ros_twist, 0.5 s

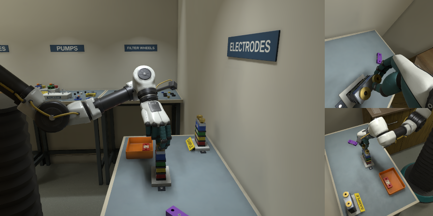R 519 -415 137, 1 1 -100, -10 -99 -1, 18, tips 15 30 125, 24 63 125, 6 63 125, -10 41 57, -22 41 51. Base. Camera 196 -998 432, 48 84 -26, 87 -49 0

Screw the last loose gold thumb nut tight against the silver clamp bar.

twist: {linear: {x: -0.001, y: 0.000, z: 0.002}, angular: {x: -0.02, y: 0.00, z: -0.31}}
gripper: {position: 0.003}
thumb: {thumb_x: 0.000, thumb_y: 0.000, thumb_z: 0.000}
index: {index_x: 0.000, index_y: 0.000, index_z: 0.000}
middle: {middle_x: 0.000, middle_y: 0.000, middle_z: 0.000}
ring: {ring_x: -0.002, ring_y: 0.002, ring_z: -0.002}
little: {little_x: 0.000, little_y: 0.000, little_z: 0.000}
cmd_vel: {linear: {x: 0.000, y: 0.000}, angular: {z: 0.000}}
